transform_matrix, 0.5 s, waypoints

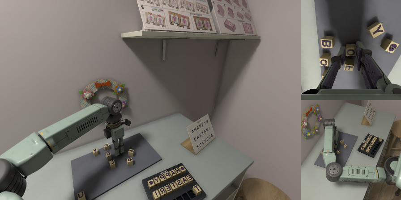R 729 -157 43, 0 0 -100, -98 -17 0, 23. Base. Camera 235 -48 532, 78 -48 -41, -52 -85 0
matrix: 0.174 -0.985 0.000 0.729 -0.985 -0.174 0.003 -0.157 -0.002 -0.001 -1.000 0.043; gripper: 0.023
base: 0.000 0.000 0.000

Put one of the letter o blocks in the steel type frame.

matrix: 0.137 -0.991 0.011 0.688 -0.991 -0.137 0.000 -0.178 0.002 -0.011 -1.000 0.092; gripper: 0.000
